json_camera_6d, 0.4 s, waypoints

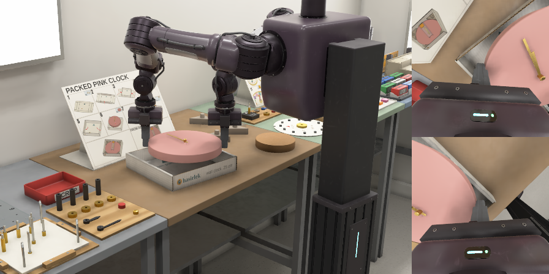R 63 24 2060, 1 94 34, 100 0 -2, 0. L -204 19 2067, -2 94 33, 100 3 -1, 0. Base. Camera 802, 1 -94 -33
{"right": {"position": [0.063, 0.024, 2.060], "rotation": [0.018, -0.335, 0.942, 1.000, 0.001, -0.018], "gripper": 0.000}, "left": {"position": [-0.204, 0.019, 2.067], "rotation": [0.020, -0.331, 0.943, 1.000, 0.026, -0.012], "gripper": 0.000}, "base": [0.000, 0.000, 0.000]}

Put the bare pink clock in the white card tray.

{"right": {"position": [0.044, 0.034, 2.045], "rotation": [0.069, -0.330, 0.942, 0.998, 0.033, -0.062], "gripper": 0.000}, "left": {"position": [-0.215, 0.026, 2.065], "rotation": [0.076, -0.330, 0.941, 0.997, 0.034, -0.069], "gripper": 0.000}, "base": [0.000, 0.000, 0.000]}
